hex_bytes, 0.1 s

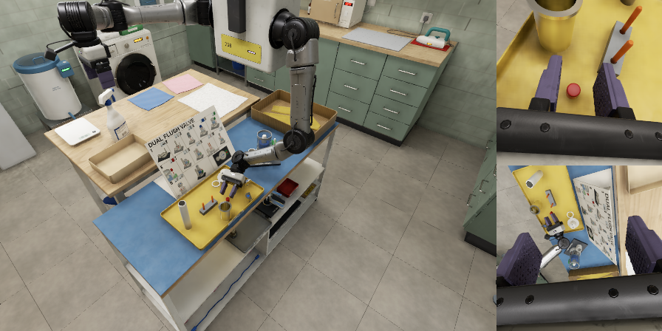R -461 391 800, 0 100 -5, -71 4 70, 94. L -98 955 811, -38 44 -82, -91 0 42, 37. Base. Camera 1012, 0 69 72, 100 0 0

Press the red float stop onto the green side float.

8008008008008008000007CE7FD8128008008009A9800800800
